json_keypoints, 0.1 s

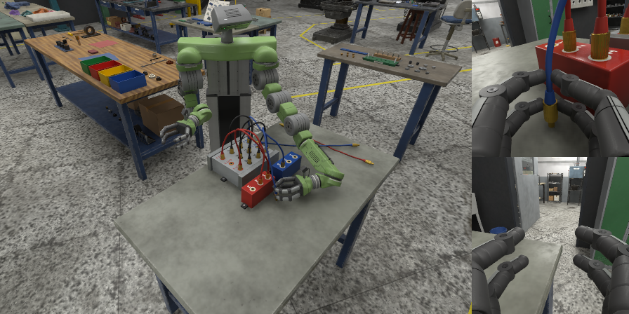R 520 -250 197, 87 -49 -6, -49 -87 3, 55, tips 18 -35 147, 18 35 146, -18 35 146, -18 -35 146. L 690 195 52, 20 -97 -10, -97 -19 -15, 2, tips 19 6 146, 18 -12 146, -18 -13 145, -18 13 145. Base. Camera 1505 15 852, -80 1 -60, 2 100 -1
{"right": {"points": [415.7, -190.8, 204.2, 538.2, -217.8, 196.3, 501.4, -282.7, 198.7], "thumb": [18.4, -35.4, 146.7], "index": [18.4, 35.3, 146.5], "middle": [-18.4, 35.1, 146.4], "ring": [-18.4, -35.0, 146.5]}, "left": {"points": [665.7, 311.7, 63.6, 679.8, 192.7, 50.3, 700.9, 196.9, 53.6], "thumb": [18.7, 6.1, 146.1], "index": [18.4, -11.6, 146.3], "middle": [-18.4, -12.6, 145.0], "ring": [-18.4, 13.5, 144.8]}, "base": [0.0, 0.0, 0.000]}

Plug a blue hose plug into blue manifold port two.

{"right": {"points": [415.8, -190.9, 204.0, 538.3, -217.9, 196.3, 501.5, -282.7, 198.5], "thumb": [18.4, -35.2, 146.7], "index": [18.4, 35.6, 146.5], "middle": [-18.4, 35.7, 146.4], "ring": [-18.4, -35.4, 146.5]}, "left": {"points": [664.7, 313.5, 70.8, 680.0, 194.8, 57.7, 699.4, 198.7, 60.6], "thumb": [18.8, -38.0, 107.7], "index": [18.4, 45.1, 87.9], "middle": [-18.4, 41.3, 93.1], "ring": [-18.4, -40.6, 94.0]}}
